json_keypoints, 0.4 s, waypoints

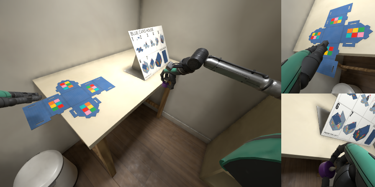R 524 -366 900, 0 -1 -100, 100 -1 0, 19, tips 17 23 107, 17 69 108, 6 45 62, -10 43 56, -22 42 51. L 462 214 940, -7 4 -100, -93 36 8, 28, tips 56 -104 75, 26 -140 101, 5 -154 101, -18 -145 98, -40 -122 86. Base. Camera 175 -34 1229, 66 -35 -66, -39 -92 9
{"right": {"points": [523.7, -364.5, 1020.2, 504.3, -365.8, 900.1, 543.5, -366.1, 900.2], "thumb": [17.0, 22.9, 106.7], "index": [17.0, 69.2, 107.8], "middle": [6.0, 44.8, 62.4], "ring": [-10.0, 42.9, 55.7], "little": [-21.9, 41.8, 50.5]}, "left": {"points": [470.6, 209.6, 1059.1, 439.1, 222.9, 941.6, 484.2, 205.6, 937.5], "thumb": [55.5, -103.7, 74.6], "index": [26.2, -140.0, 101.3], "middle": [4.7, -154.2, 101.5], "ring": [-17.8, -144.6, 98.0], "little": [-39.8, -122.4, 85.5]}, "base": [0.0, 0.0, 0.000]}

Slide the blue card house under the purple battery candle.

{"right": {"points": [522.9, -366.6, 1020.0, 511.1, -367.7, 900.0, 535.4, -367.9, 900.1], "thumb": [17.5, 29.8, 104.4], "index": [18.3, 61.1, 105.1], "middle": [6.0, 44.3, 62.7], "ring": [-10.4, 42.3, 55.9], "little": [-21.2, 41.0, 51.2]}, "left": {"points": [469.8, 207.3, 1060.4, 438.3, 221.0, 942.9, 483.5, 203.7, 938.7], "thumb": [55.6, -103.7, 74.6], "index": [26.6, -142.5, 97.3], "middle": [4.7, -155.7, 100.2], "ring": [-17.9, -144.8, 97.8], "little": [-40.2, -122.9, 85.2]}, "base": [13.5, 16.5, -0.065]}
